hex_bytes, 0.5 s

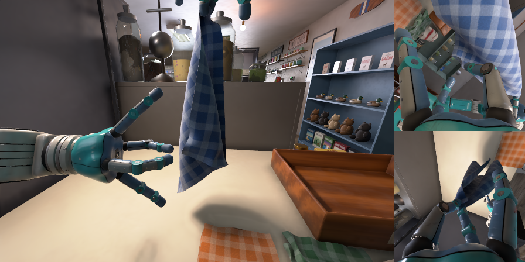R 16 -120 300, -6 89 45, -76 25 -60, 0, tips 0 -5 124, 76 0 122, 0 3 127, -76 0 122. L -51 112 233, 99 5 13, -13 5 99, 28, tips 0 20 123, 93 0 112, 0 -20 123, -96 0 108. Base. Head 9 17. Camera 317, 0 30 96, 100 0 0

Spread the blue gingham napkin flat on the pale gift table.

800800800800800800FFF8008008008008008008008008008008008007E87EF91E8048037E3C78800800800800800800800800800800800800800800800800800
